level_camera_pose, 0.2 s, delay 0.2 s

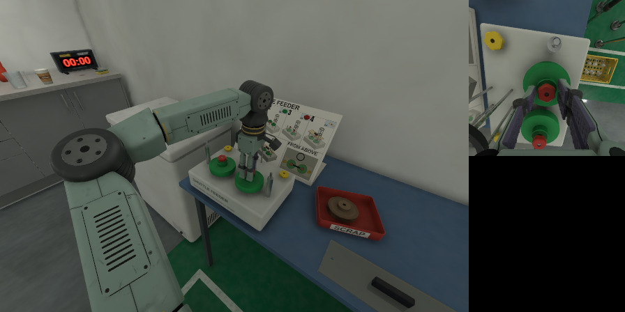R 51 406 471, -1 100 0, -52 0 -85, 40. Base. Camera 515, 0 59 80, 100 0 0
R513602368499600500448500415040 B500500500

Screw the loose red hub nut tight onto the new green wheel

R513601368500600500505500400020
